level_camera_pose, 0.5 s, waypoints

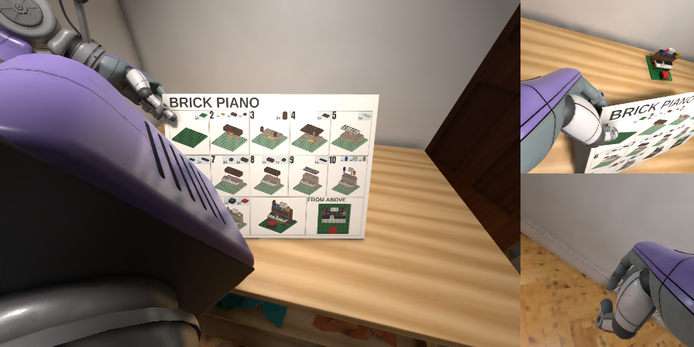R 527 64 -347, 1 100 0, 98 -1 -18, 7, tips 17 31 107, 18 63 108, 6 44 74, -10 40 66. L -173 161 371, 71 57 -42, -13 -48 -87, 3, tips 15 -37 124, 23 -55 125, 7 -54 125, -10 -43 56. Base. Head 60 40. Camera 390, 0 64 77, 100 0 0
R632516163501600500598499482007t500500500i500500500m500500500r500500500 L457540343571557458487452413003t500500500i500500500m500500500r500500500 B500500500 E500500

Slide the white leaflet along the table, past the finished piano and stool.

R632516163500600500598500481006t500501500m500500499 L446530349571557458487452413045t500522500i500477500m500475500r500503508 E498500
